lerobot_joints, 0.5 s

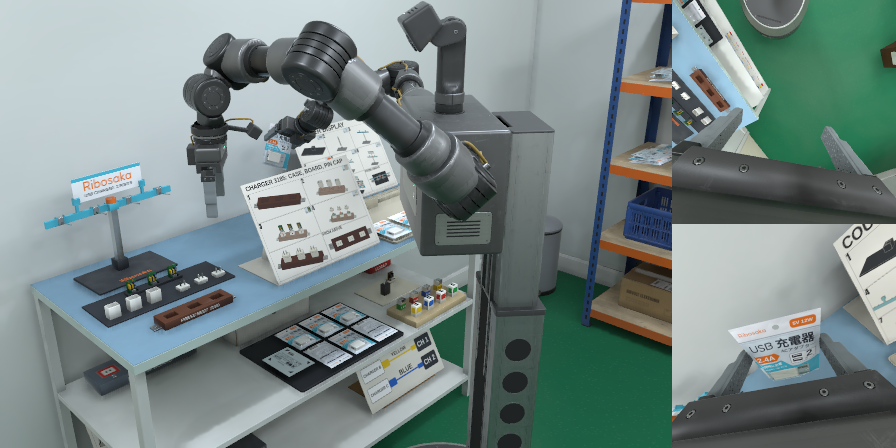R joints 38 98 -42 116 -55 -47 -6, 452 -706 1101, 58 -61 -54, -81 -42 -41, 93. L joints 137 17 -125 88 -74 45 153, 544 204 1233, 0 0 -100, 0 100 0, 110. Torso joints 778. Base. Camera 350 1510 1703, -3 -93 -38, -100 4 -2
{"right_j1.pos": 38.3, "right_j2.pos": 98.2, "right_j3.pos": -42.3, "right_j4.pos": 115.6, "right_j5.pos": -54.8, "right_j6.pos": -47.1, "right_j7.pos": -6.4, "right_grip.pos": 84, "left_j1.pos": 136.6, "left_j2.pos": 17.3, "left_j3.pos": -125.1, "left_j4.pos": 88.1, "left_j5.pos": -74.2, "left_j6.pos": 44.5, "left_j7.pos": 153.0, "left_grip.pos": 100, "t1.pos": 777.7, "forward.pos": 0.0, "left.pos": 0.0, "turn_left.pos": 0.0}

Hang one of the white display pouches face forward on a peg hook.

{"right_j1.pos": 57.4, "right_j2.pos": 70.7, "right_j3.pos": -38.6, "right_j4.pos": 101.7, "right_j5.pos": -82.7, "right_j6.pos": -61.0, "right_j7.pos": -14.4, "right_grip.pos": 79, "left_j1.pos": 136.7, "left_j2.pos": 17.5, "left_j3.pos": -125.0, "left_j4.pos": 88.3, "left_j5.pos": -74.2, "left_j6.pos": 44.5, "left_j7.pos": 153.1, "left_grip.pos": 100, "t1.pos": 777.8, "forward.pos": 0.3, "left.pos": 0.0, "turn_left.pos": 0.0}
